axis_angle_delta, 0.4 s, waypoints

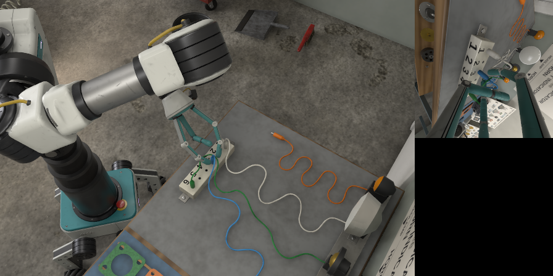R 438 -178 52, 38 -73 -56, 26 -50 83, 46, tips 0 53 154, 16 8 200, -16 8 200. Base. Camera 368 -678 935, 7 54 -84, 98 -20 -5

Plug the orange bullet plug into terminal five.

position: 0.6 1.4 4.3; rotation: 0.50 0.84 0.20 3.7; thumb: 0.0 0.0 0.1; index: -0.1 0.0 0.0; middle: 0.0 0.0 0.0
base: 0.0 0.0 0.0
